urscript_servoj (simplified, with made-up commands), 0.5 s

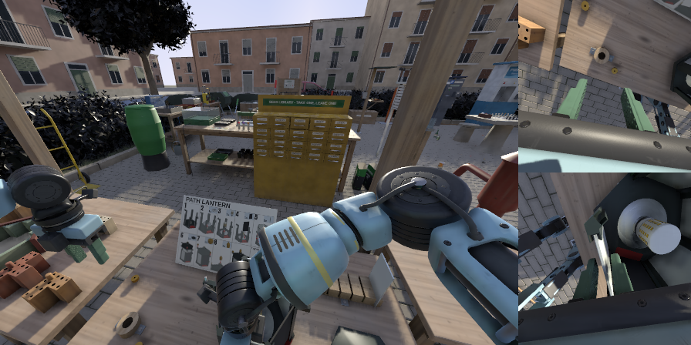R joints 115 0 -116 110 -90 63 28, 310 44 917, 1 -1 -100, 98 -18 1, 20. L joints 132 76 -114 109 96 -89 -150, 413 428 1050, 1 0 -100, -4 -100 0, 50. Torso joints 483. Base. Camera 149 4 1434, 88 3 -47, 4 -100 0
right: servoj([2.0123, -0.0020, -2.0221, 1.9181, -1.5665, 1.0986, 0.4946])
right: rq_move(208)
left: servoj([2.2956, 1.3179, -1.9929, 1.9051, 1.6790, -1.5448, -2.6179])
left: rq_move(138)
set_torso([0.483])
set_base([0.000, 0.000, 0.0000])

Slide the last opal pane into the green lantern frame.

right: servoj([2.1299, 0.1475, -1.9288, 2.0091, -1.4433, 1.1801, 0.5386])
right: rq_move(194)
left: servoj([2.2953, 1.3169, -1.9930, 1.9055, 1.6789, -1.5447, -2.6165])
